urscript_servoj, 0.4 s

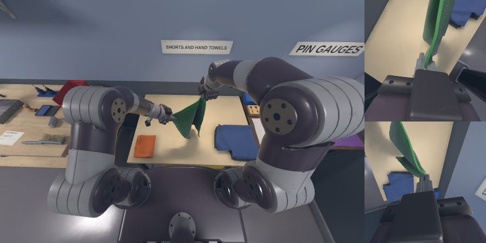R joints -12 -4 18 105 -3 36 -91, 465 -111 1254, 42 6 -90, 87 24 42, 2. L joints -5 -8 54 100 74 28 -133, 432 53 1109, 33 -49 -81, -92 -34 -18, 8. Torso joints 831. Base. Head 0 56. Camera 13 0 1695, 56 0 -83, 0 -100 0
servoj([-0.2066, -0.0690, 0.3209, 1.8263, -0.0453, 0.6228, -1.5908]) # right
rq_move(250) # right
servoj([-0.0902, -0.1342, 0.9462, 1.7415, 1.2885, 0.4953, -2.3265]) # left
rq_move(235) # left
set_torso([0.831])
set_base([0.000, 0.000, 0.0000])
set_head([0.0016, 0.9786])

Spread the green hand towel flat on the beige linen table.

servoj([-0.1990, -0.0515, 0.3273, 1.8260, -0.0813, 0.6503, -1.4613]) # right
rq_move(255) # right
servoj([-0.1315, -0.0111, 0.5351, 1.8963, 0.6467, 0.4508, -1.8179]) # left
rq_move(239) # left
set_base([0.000, 0.000, -0.0001])
